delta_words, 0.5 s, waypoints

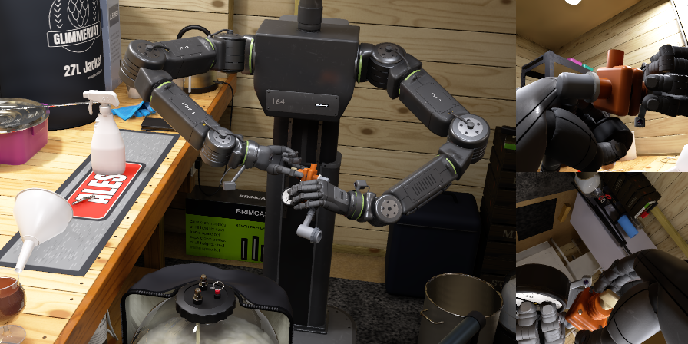R 127 673 1406, 87 3 -50, 45 38 81, 44, tips 13 11 104, 20 67 105, 6 67 105, -8 35 49, -18 34 44. L 106 711 1371, -92 32 20, 38 81 44, 14, tips 18 -24 105, 18 -51 106, 4 -50 104, -10 -46 101, -23 -47 92. Camera 1762, 2 43 90, 100 -3 0

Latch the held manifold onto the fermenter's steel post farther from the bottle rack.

R left 1 away 1 open 9t499496500i500505500m499505500r500500505l500500503 L right 0 tipaway 0 close 13t500466483i498523489m500504498r501503499l500499500
